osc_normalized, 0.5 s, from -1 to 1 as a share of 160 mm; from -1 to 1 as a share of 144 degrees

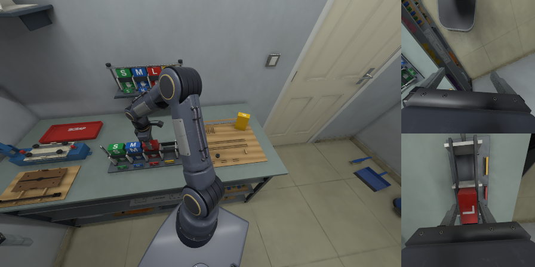R 457 -346 143, 1 1 -100, -57 82 0, 51. L 410 175 302, 0 0 -100, 0 100 0, 110. Base. Head -63 49. Camera 8 -70 737, 29 -59 -75, -89 -45 0

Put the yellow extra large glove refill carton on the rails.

[-0.282, -0.331, 0.278, 0.000, -0.001, -0.024, -0.13, 0.000, 0.000, 0.000, 0.000, 0.000, 0.000, -1.00, 0.000, 0.000, 0.000, 0.000, 0.000]
